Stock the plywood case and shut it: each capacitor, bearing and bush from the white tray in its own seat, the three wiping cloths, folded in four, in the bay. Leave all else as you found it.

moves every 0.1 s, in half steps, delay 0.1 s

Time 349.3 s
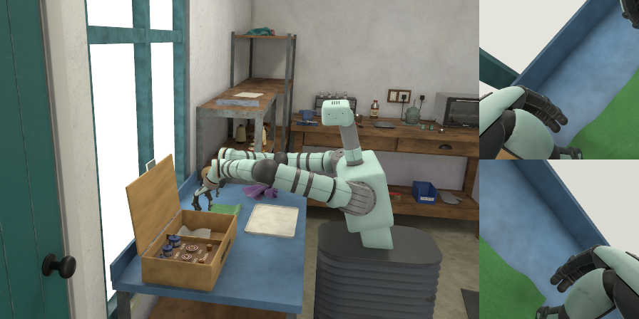C516 R476674698517598504403517516029t513518604i518560605m504560605e556640729 L471672653516599502594486470031t513482605i518439605m504439605e529608586

R528470517 L519490513504532507500t500502500i500498500
R533474520498502500500t500499500i500501500 L518490511502530508500t500502500i500498500m500498500
R533474520498502502500 L518488511501530506500t500502500i500498500
R533476520498500500500m500501500 L518490511503532505500t500503500i500498500m500498500
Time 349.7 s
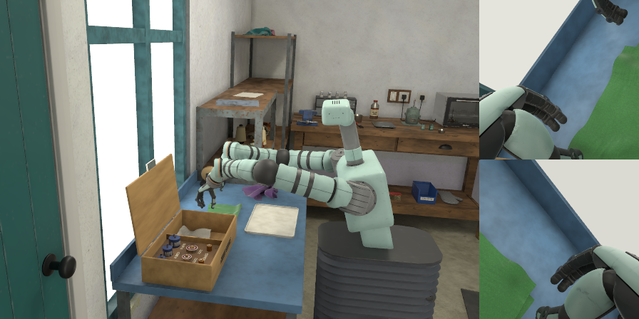C516 R481668703516599502403516516030t513518604i518561605m504561605e560638736 L474670657510599500585491449035t512484605i518437605m503437605e529608582

R534476520496500501500t500499500 L516488511503530505500t500502500
R534474520t500499500i500501500m500501500 L518490511501530506500t500502500i500498500m500498500
R533474520498500500500 L518490511502530508500
R533474520498500500500t500498500i500501500m500501500 L518488511504530507500t500502500i500498500m500498500
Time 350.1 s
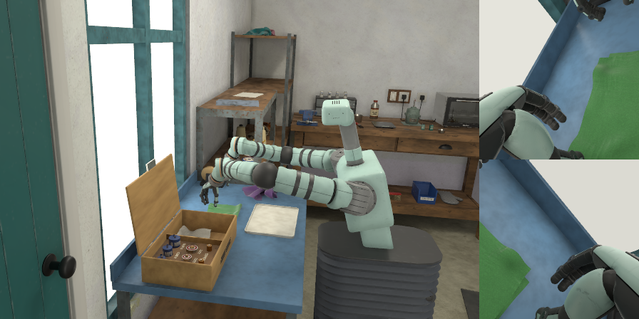C516 R488663707515599501402515516032t512517604i518562605m504562605e566636743 L477668659506600499571495430039t512486605i518435605m503435605e528611579

R532476518498500500500 L518490511503532505500i500498500
R534476518498500500500i500501500m500501500 L518492511501532506500t500502500i500498500m500498500
R536478515 L516494511501530504500
R535480513498502498500i500501500m500501500 L516498511500530502500t501502500i500499500
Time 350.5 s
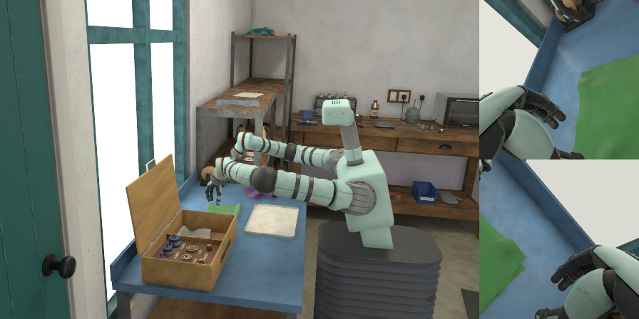C516 R495659712514599499402514516034t512516604i518563605m504563605e572633750 L480667662501600500553499415043t512488605i518433605m503433605e528614578

R539482511 L514502509500532502500i500499500m500499500
R540484508499500496500t500499500i500501500m500501500 L512506510502532500500i500499500m500499500
R542484504 L514506511502532500500t500501500i500499500
R542486504499500496500m500501500 L514506509500530500500t500501500i500499500m500499500
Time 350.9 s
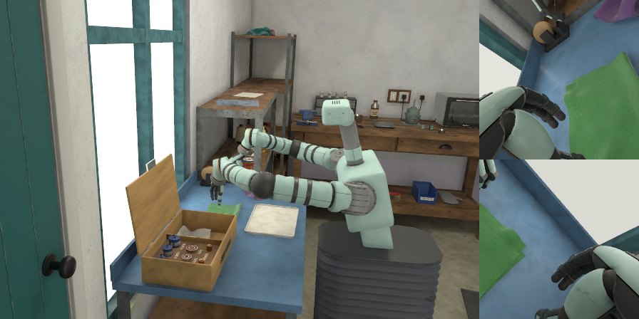C516 R503656714516599498403516516036t512515604i518564605m504564606e578630755 L483668665500600500531500405046t513490605i518432605m503432605e527620580

R542486504499500496500 L514506509500530500500
R542486504499500496500t500499500i500501500 L514506511500532500500t500501500i500499500m500499500e502522530
R542486504499500496500 L514506511500532500500t500501500i500499500m500499500
R542486504499500496500m500501500 L512504510500530500500t500502500i500499500m500499500
